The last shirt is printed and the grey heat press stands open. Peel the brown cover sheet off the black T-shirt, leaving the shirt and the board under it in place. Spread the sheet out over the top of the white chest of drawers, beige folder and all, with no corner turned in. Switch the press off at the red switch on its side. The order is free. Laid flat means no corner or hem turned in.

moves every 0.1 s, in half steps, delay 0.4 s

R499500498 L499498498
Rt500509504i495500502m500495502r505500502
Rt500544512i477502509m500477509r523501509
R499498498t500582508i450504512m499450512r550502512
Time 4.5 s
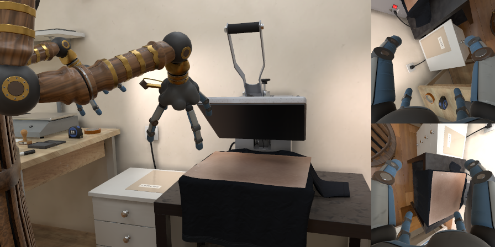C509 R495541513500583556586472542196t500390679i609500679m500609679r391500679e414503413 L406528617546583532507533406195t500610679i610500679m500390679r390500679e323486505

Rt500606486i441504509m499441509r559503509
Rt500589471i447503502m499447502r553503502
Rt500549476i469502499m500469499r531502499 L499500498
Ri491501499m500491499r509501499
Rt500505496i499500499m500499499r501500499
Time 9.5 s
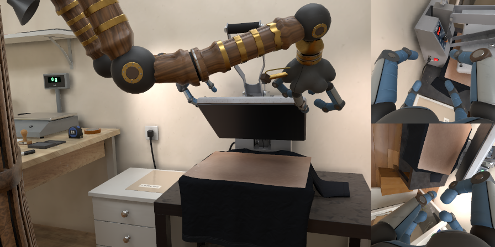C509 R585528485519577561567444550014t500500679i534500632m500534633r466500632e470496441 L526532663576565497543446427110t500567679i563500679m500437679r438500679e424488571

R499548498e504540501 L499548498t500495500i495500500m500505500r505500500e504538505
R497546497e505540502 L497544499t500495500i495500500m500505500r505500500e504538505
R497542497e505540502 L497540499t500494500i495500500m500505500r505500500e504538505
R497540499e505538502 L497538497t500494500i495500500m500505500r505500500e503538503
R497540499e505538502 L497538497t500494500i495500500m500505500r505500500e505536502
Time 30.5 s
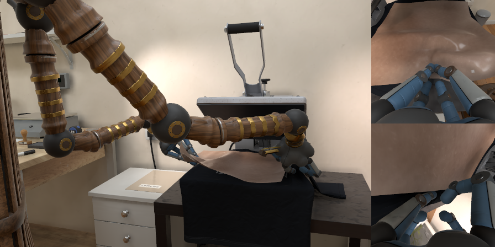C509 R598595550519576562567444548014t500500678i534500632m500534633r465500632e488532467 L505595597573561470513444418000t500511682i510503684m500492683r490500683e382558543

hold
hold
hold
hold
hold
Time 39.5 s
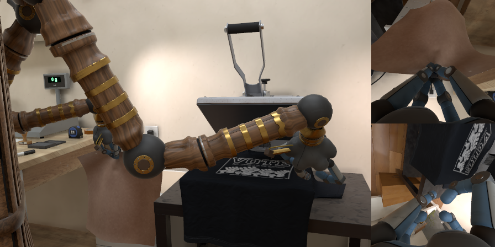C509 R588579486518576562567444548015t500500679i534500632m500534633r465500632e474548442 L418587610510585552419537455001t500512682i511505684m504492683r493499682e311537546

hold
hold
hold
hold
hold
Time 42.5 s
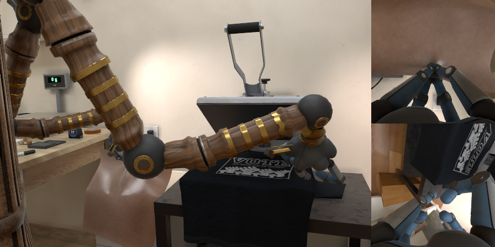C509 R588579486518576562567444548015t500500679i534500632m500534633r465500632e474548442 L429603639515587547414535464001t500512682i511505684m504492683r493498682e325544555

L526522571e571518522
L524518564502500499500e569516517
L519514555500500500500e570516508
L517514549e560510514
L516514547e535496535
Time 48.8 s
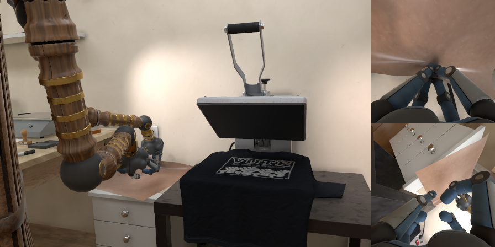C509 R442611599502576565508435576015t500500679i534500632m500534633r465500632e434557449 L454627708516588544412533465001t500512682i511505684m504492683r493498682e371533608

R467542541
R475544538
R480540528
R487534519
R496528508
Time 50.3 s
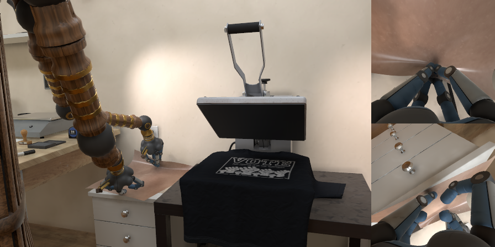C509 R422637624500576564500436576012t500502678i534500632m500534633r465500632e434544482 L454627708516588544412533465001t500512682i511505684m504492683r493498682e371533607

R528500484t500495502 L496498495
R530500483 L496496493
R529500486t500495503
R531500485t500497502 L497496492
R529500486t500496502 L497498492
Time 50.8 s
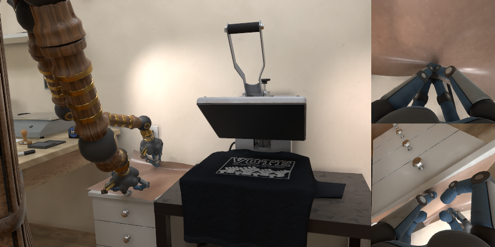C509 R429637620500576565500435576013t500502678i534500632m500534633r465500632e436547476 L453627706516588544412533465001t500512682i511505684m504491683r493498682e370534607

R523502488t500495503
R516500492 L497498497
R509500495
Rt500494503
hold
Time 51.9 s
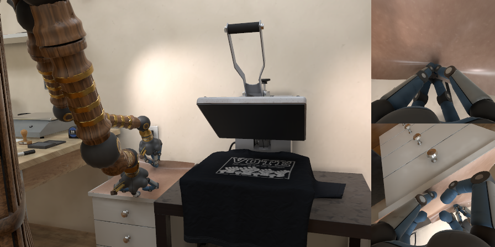C509 R439637616500576565500435576014t500501678i534500632m500534633r465500632e439549471 L453627705516588544412533465001t500512682i511505684m504491683r493498682e368535605

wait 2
Lt500477486i465496479m496532481r530502482
Rt500491503 Lt500493493i484496490m496513491r511502492
Lt500505495i507496495m496490496r488502497
Lt500515499i513496496m496484497r482502498
Rt500493503 Lt500517499i523495498m496479496r478502496
Rt500490505 Lt500511500i515497498m498484498r485501498
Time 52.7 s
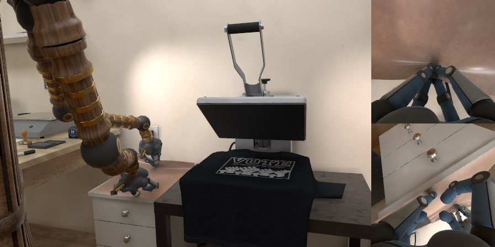C509 R439637616500576565500435576014t500501679i534500632m500534633r465500632e439549471 L452627705516589544412533465001t500512682i511505684m504491683r493498682e368535605

Rt500489506 Lt500502500i505499499m500494500r494500500
Lt500499500r500500501
Li498500500
Rt500491505
Rt500494504 Lm500501500
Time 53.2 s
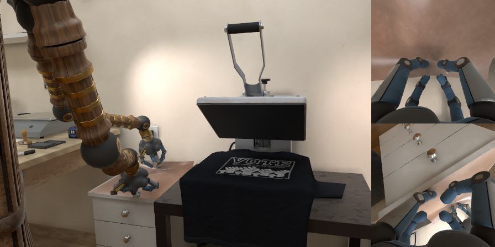C509 R439637616500576565500435576015t500499678i534500632m500534633r465500632e439549471 L452627705516588544412533465037t500529679i530500679m499472678r472500678e368535605

hold
hold
hold
L499488498
L500472500
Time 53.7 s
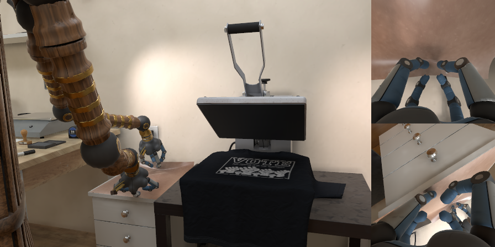C509 R439636616500576565500435576015t500500679i534500632m500534633r465500632e439549471 L452627705516588544412533465035t500527679i528500679m500472679r473500679e368535605

L503458501e497496503
Rt500491504 L503450501e498496505
L504448499
L501446497
L496442482
L489436461
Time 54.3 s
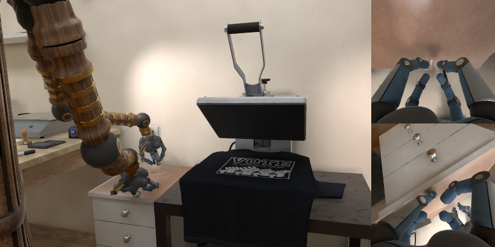C509 R439637616500576565500435576014t500501679i534500632m500534633r465500632e439549471 L453622705516588544412533465035t500528679i528500679m500473679r473500679e367535605

L483432443
L480432435e467522460
L479434431e473522458
L481436431e476520462
L479436433
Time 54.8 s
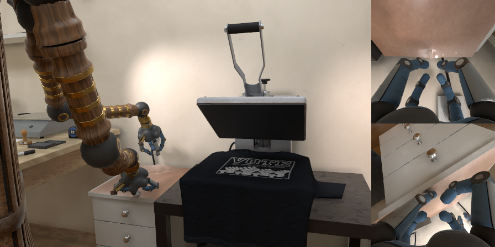C509 R439637616500576565500435576015t500500678i534500632m500534633r465500632e439549471 L452607701516588544412533465035t500528679i528500679m500473679r473500679e361535604

L481436431
L481444439
L486458454
L490474472
hold
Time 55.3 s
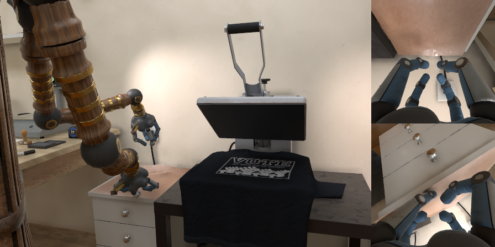C509 R439636616500576565500435576015t500500678i534500632m500534633r465500632e439549471 L447589684516588544412534465035t500528679i528500679m500473679r473500679e352541591

L499498496
hold
Rt500491505
R501498496 Lt500506500i506500500m500494500r494500500
R501490496 Lt500511500i511500500m500488500r488500500
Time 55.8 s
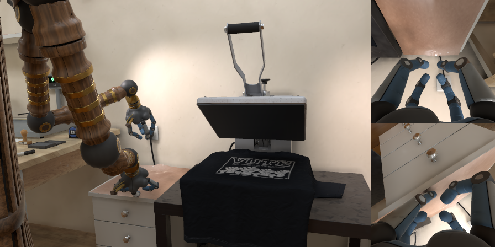C509 R439636616500576565500435576015t500500679i534500632m500534633r465500632e439549471 L444579674516588544412533465035t500528679i528500679m500473679r473500679e349543586

R499480498 Lt500515500i516500500m500484500r484500500
R499468498 Lt500511500
R499452485t500500499 Lm500493500
R500444462t500505497
R499440441t500507496
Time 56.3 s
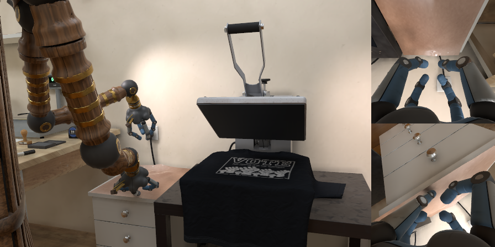C509 R439635616500576565500435576018t500497681i534500632m500534633r465500632e439550470 L444579674516589544412533465046t500533679i533500678m500468679r468500679e349543587

R500436426t500506497
R499436418
R499438418
R499438418
R499436418 L499498498
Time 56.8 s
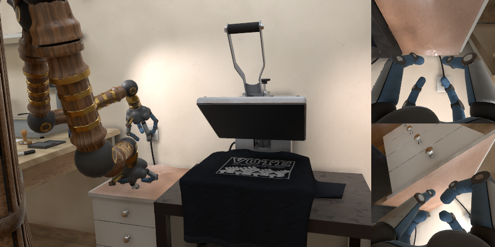C509 R439623608500577564500436577018t500497680i534500632m500534633r465500632e437554460 L444579674516589544412533465069t500544679i544500679m500456679r456500679e349543587

R500444426
R500458443
R499474466
R499488485
hold
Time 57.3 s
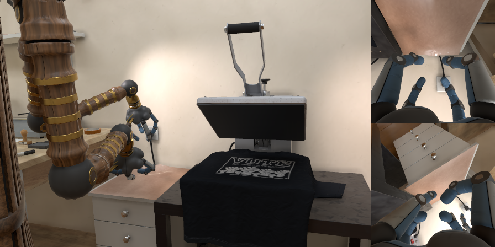C509 R439606586500576565500435576015t500500678i534500632m500534633r465500632e429558437 L444579674516589544412533465069t500544679i545500679m500456679r456500679e349543587

hold
hold
hold
hold
hold
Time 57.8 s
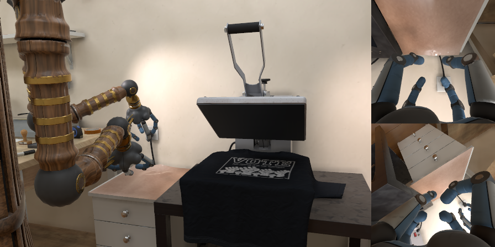C509 R440600578500577564500436577014t500500678i534500632m500534633r465500632e426559430 L444579674516589544412533465069t500544679i545500679m500456679r456500679e349543587

hold
hold
hold
hold
hold
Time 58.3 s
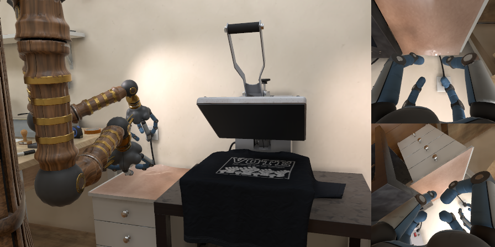C509 R440600578500577564500436577014t500500678i534500632m500534633r465500632e426559430 L444579673516589544412533465069t500544679i545500679m500456679r456500679e349543587

hold
hold
hold
hold
hold
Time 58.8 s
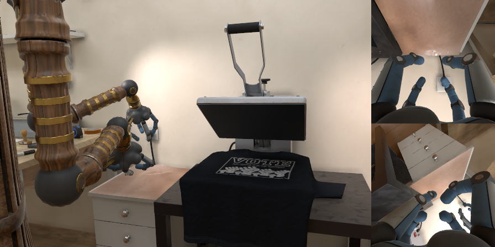C509 R440600578500577564500436577014t500500678i534500632m500534633r465500632e426559430 L444579674516589544412533465069t500544679i545500679m500456679r456500679e349543587

done
